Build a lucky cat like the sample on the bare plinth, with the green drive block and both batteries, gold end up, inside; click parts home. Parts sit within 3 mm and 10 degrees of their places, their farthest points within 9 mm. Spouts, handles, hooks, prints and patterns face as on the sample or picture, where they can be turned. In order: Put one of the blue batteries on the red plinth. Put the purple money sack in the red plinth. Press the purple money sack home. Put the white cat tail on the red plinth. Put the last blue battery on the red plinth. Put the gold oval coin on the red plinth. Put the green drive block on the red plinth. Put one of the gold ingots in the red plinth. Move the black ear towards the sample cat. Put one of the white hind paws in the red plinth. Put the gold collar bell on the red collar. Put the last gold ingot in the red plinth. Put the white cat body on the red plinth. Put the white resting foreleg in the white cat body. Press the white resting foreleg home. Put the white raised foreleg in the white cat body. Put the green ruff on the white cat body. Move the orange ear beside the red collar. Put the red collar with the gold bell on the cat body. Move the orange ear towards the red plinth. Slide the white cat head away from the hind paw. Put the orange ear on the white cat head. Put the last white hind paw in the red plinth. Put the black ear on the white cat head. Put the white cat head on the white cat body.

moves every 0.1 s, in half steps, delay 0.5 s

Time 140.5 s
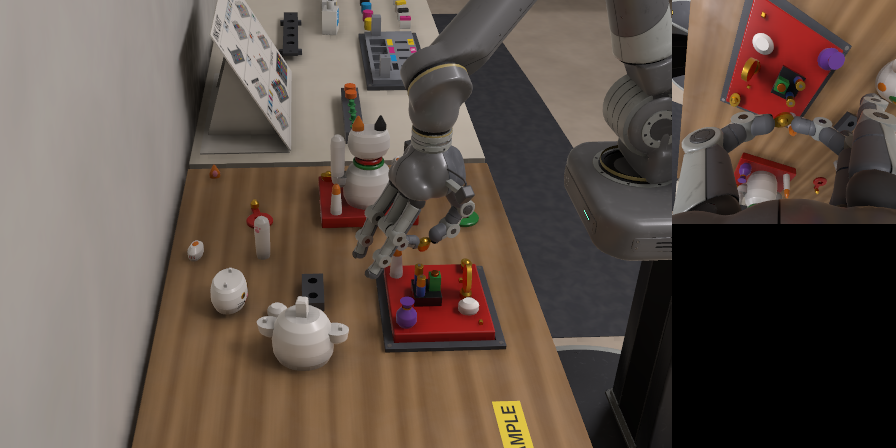C533 R535700538499600501410499455020t500476657i530604673m500519659r470596676e604577589

R519538398
R517556411
R513564437
R505560467
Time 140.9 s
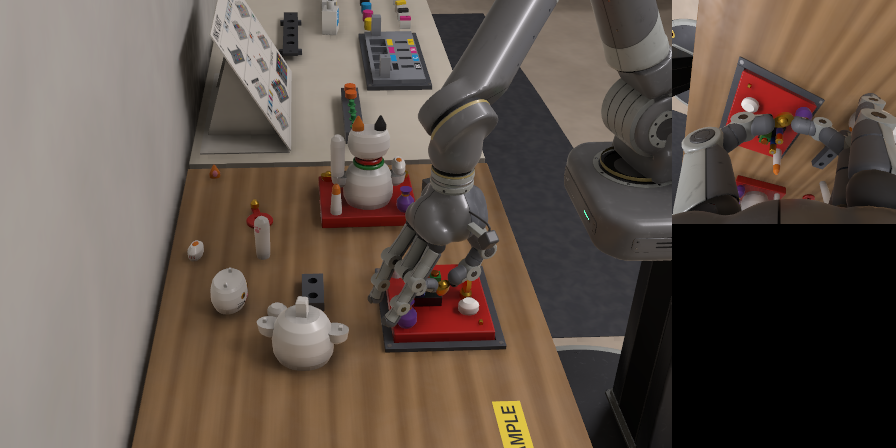C533 R540702513499600501410499455020t500476657i530605672m500519659r470595676e595582581

R502546488496500501500
R500530498
R498516502
hold
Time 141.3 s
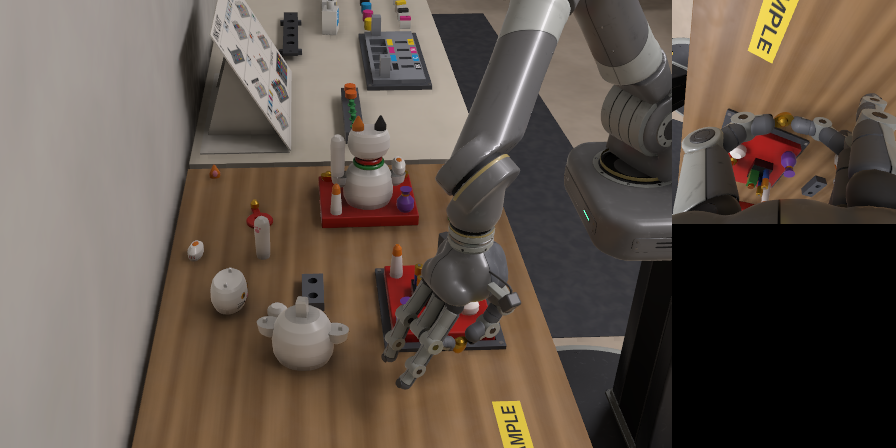C533 R544712491499600501411500455020t500476657i530606672m500519659r470595676e585590567

hold
hold
hold
hold
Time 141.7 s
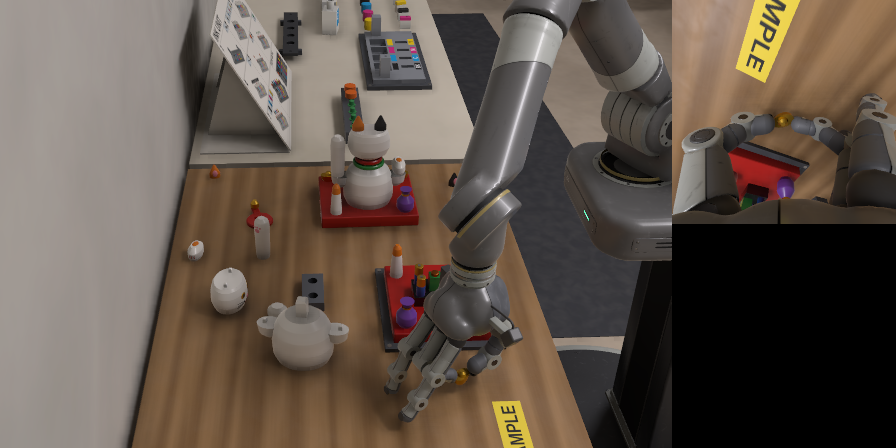C533 R545721488499600500411499455020t500476657i530606672m500519659r470595676e581596562

R500504500
R500510500502500502500
R500514500
R500512500
R500510502
R500510500
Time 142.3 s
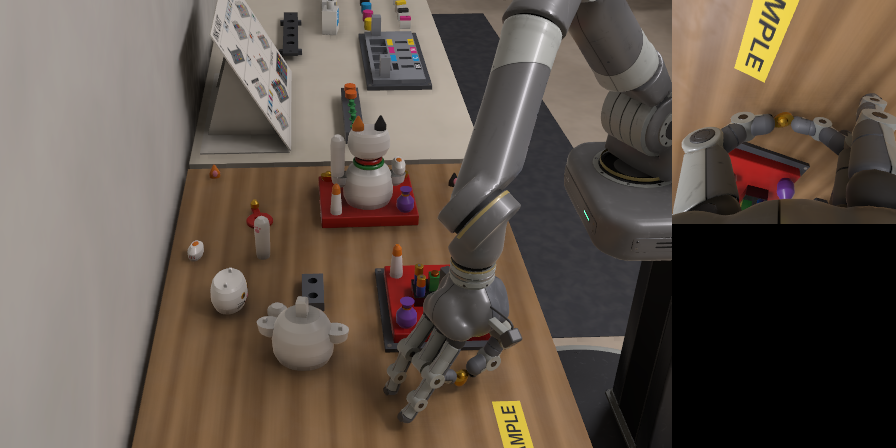C533 R545721488499600499411499455020t500476657i530606672m500519659r470595676e581596562

hold
hold
R500500500500500500500
hold
